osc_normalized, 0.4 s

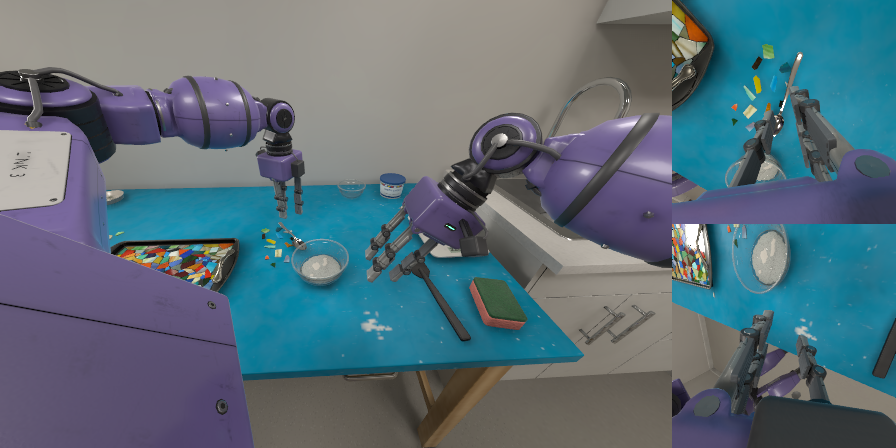R 475 190 142, -31 39 -87, 55 -68 -50, 42. L 515 547 105, 0 2 -100, 95 30 0, 28. Camera 192 59 439, 61 55 -57, 67 -74 0

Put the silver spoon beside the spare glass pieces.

[0.000, 0.000, 0.000, 0.000, 0.000, 0.000, 0.34, 0.036, 0.123, -0.158, -0.140, 0.086, -0.663, 0.56]
